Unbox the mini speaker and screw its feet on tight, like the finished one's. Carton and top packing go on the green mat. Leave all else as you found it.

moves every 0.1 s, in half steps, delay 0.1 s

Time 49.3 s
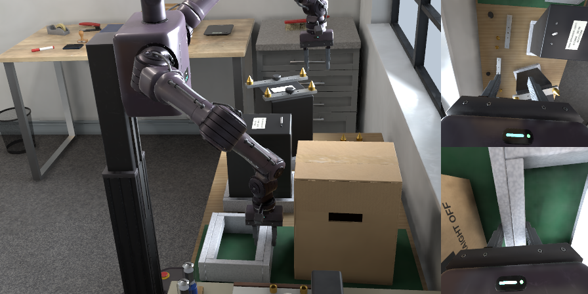C527 R518760594500600500401500514043e491637548 L574659705504600495401505514059e506578746

hold
hold
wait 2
R498498502
R498496502
R498488500
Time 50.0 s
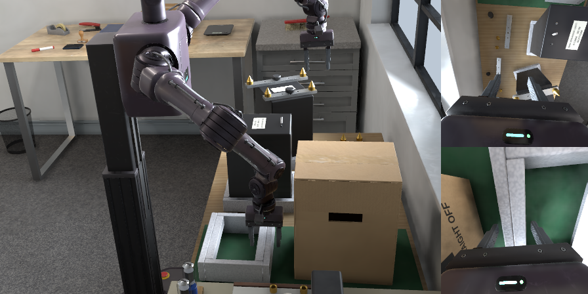C527 R518761594500600500401500514070e491637548 L574659705504600495401505514059e506578746

R498480500
R498464502
R496450499
R491442494500504500500
R482442489500510500500
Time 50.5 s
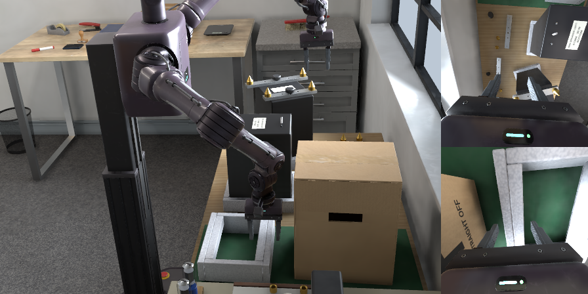C527 R517752594500600500401500514070e488632544 L574659705504600495401505514059e506578746

R465448480500516500500
R448458471500524500500
R435468463500530500500
R426472458500532500500
R423474459500534500500
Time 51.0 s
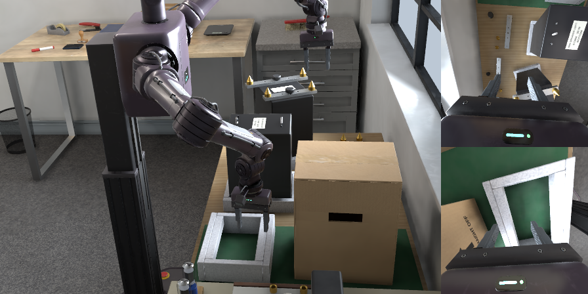C527 R504740586501600501406500535070e469626533 L574659705504600495401505514059e506578746

R425474460500536500500
R426474458500536502500
R424474457500534502500
R424474457500534500500
R426476458500534500500
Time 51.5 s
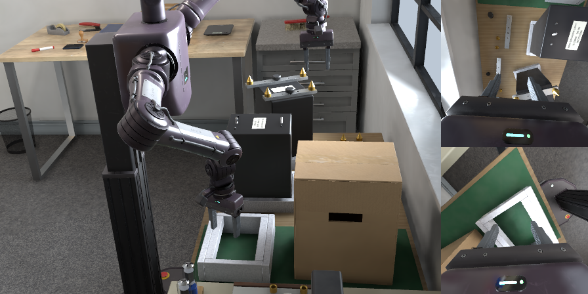C527 R484733575500600501423500564070e436622529 L574659705504600495401505514059e506578746

R433478463500530500500
R444480469500526500500
R459486477498520502500
R476490488498512502500
R489496494500506500500
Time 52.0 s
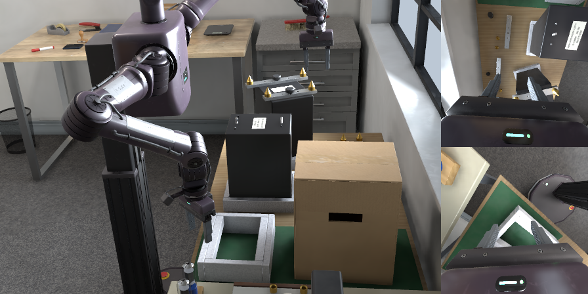C527 R469728566500600500441500581070e414617535 L574659705504600495401505514059e506578746

R494498499
hold
hold
hold
hold
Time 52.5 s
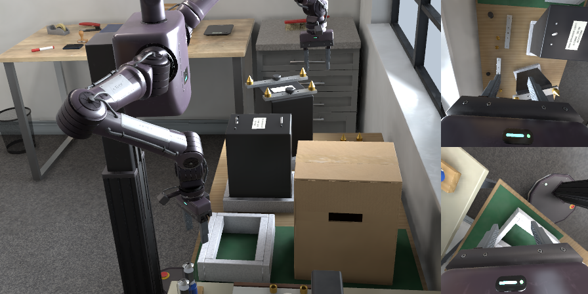C527 R468727565500600500442500582070e412617535 L574659705504600495401505514059e506578746

R499500504
hold
hold
hold
B500503497
B502510488
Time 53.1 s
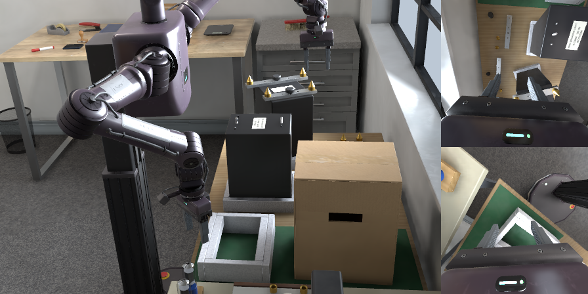C527 R468727566500600500442500582070e412617535 L574659704504600495401505514059e506578746

R499498504 B505521476
B507532463
B509542453
B511549444
B513555436
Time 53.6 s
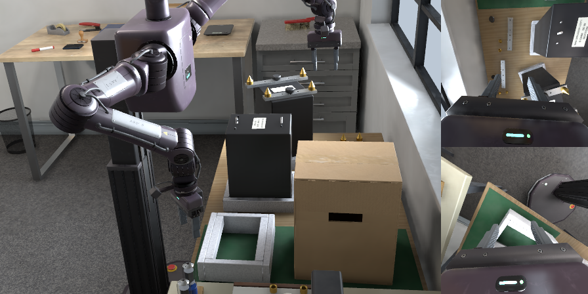C527 R461727577501600500453500588070e400617557 L583659701504600495404505527059e524578752

B515559431
R498500498 B516561429
B515561429
B515559431
B514555435
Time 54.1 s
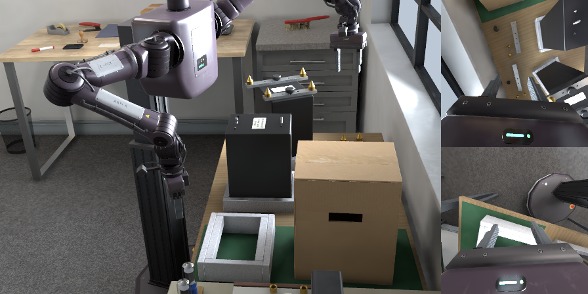C527 R450727603501600500478500598070e386617601 L601659691502600494414505551059e558578755

B512549442
B509542451
B507533462
B505523474
B503512486
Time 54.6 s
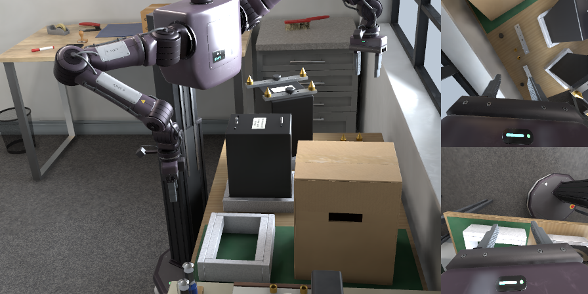C527 R448727624500600500497500600070e384617630 L613659681501600493426505567059e580578752

hold
hold
hold
hold
hold
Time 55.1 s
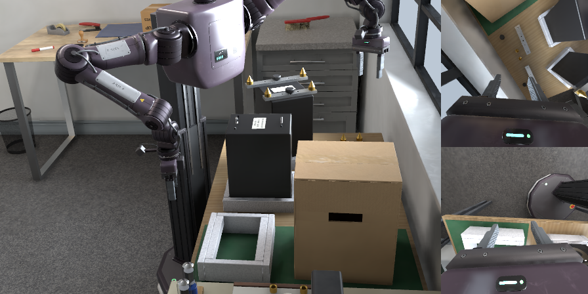C527 R447727624501600500499500600070e384617631 L612659679501600494427505568059e580578752

hold
hold
hold
hold
L491522500503494501500
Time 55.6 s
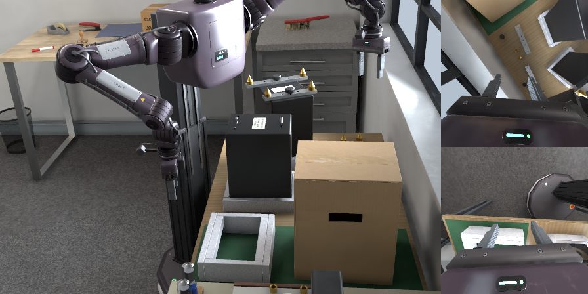C527 R447727625501600500499500600070e384617631 L613659679501600494427505568059e580578752

L488546497505488502500
L484566494507484501500
L480576492507478501500
L476582491505474502500
L476582491503474501500e515540475
